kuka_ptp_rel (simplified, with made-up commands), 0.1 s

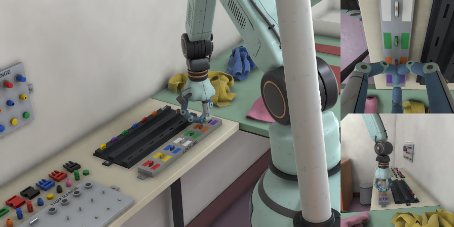R joints 46 41 106 12 28 -10, 313 -358 35, 0 0 -100, 69 -72 0, 0, tips 0 -7 131, 6 4 132, -6 3 131. Torso joints 277. Base. Camera -176 1067 855, 34 -82 -46, -94 -34 -7

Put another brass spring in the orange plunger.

PTP_REL {A1 0.03, A2 0.05, A3 0.04, A4 0.04, A5 -0.08, A6 -0.07}
